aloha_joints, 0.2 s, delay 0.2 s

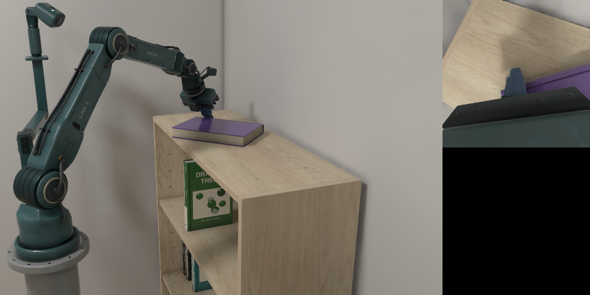R joints -37 34 78 0 32 0, 527 396 1076, 47 35 -81, 60 -80 0, 0. Camera 25 -1016 1438, 34 89 -30, 93 -36 0
[-0.643, 0.600, 1.364, -0.004, 0.551, -0.004, 0.00]

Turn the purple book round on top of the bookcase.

[-0.679, 0.401, 1.704, -0.009, 0.425, -0.003, 0.00]
